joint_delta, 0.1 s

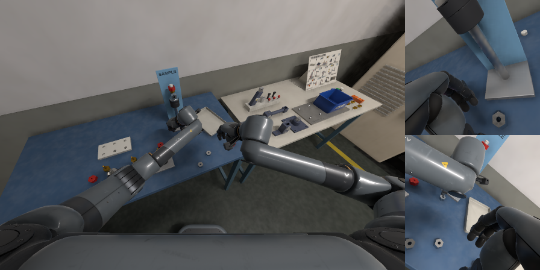R joints 26 60 -49 139 28 -72 54, 463 -99 212, 0 1 -100, 93 37 0, 43, tips 17 17 123, 26 77 124, 6 76 124, -13 40 67. L joints 35 11 -40 69 -6 -93 96, 640 145 79, 0 0 -100, -55 -83 0, 46, tips 17 -15 124, 26 -77 125, 6 -78 125, -13 -40 66. Torso joints 797. Base. Head 0 52. Camera 127 0 695, 62 0 -79, 0 -100 0

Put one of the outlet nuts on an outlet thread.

R500500500500501500500501t500499500i500500500r500500500 L512508476478521510533498t499498500i500500500m500500500r500500501 B500500500
